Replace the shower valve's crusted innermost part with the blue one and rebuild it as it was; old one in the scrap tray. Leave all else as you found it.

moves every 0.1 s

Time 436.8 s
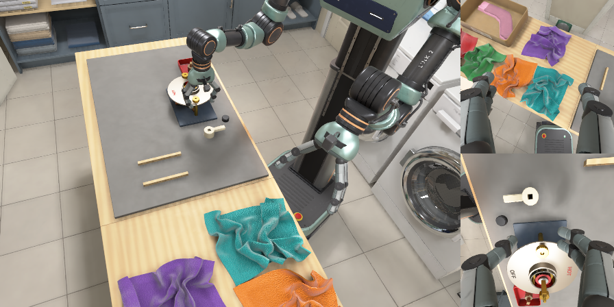C551 R484703472499600500406500466063t500460646i512539646m488540647e540660527 L548648351458582460431500572126t500575645i512426647m488426647e616653416

R512514483500451500500
R512515483500451500500
R511515484500450500500
R511515485500450500500
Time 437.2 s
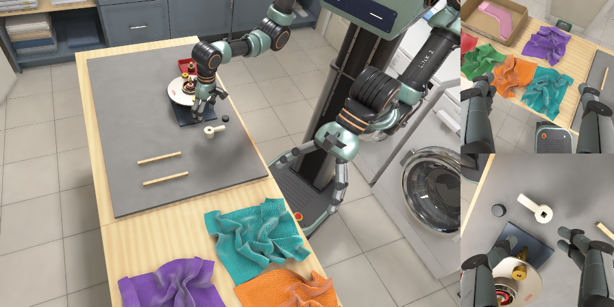C551 R489710464500600500458500409063t500460646i512539646m488540647e546661520 L548648351458581460431500572126t500575645i512426647m488426647e616653416

R510514487500451500500
R509514489500452500500
R507512491500455500500
R505509493500465500500
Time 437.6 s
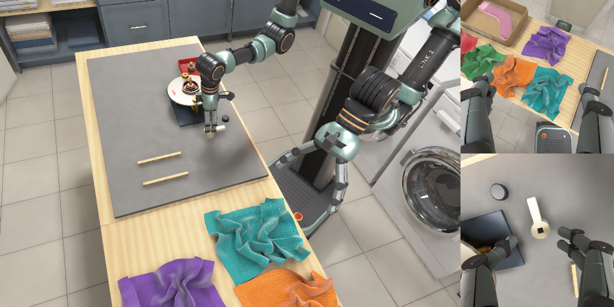C551 R492715460500600500515500401063t500460646i512539646m488540647e550661515 L548648351458581460431500572126t500575645i512426647m488426647e616653416

R504507496500475500500
R502504498499488500500
R501501500499496500500
hold
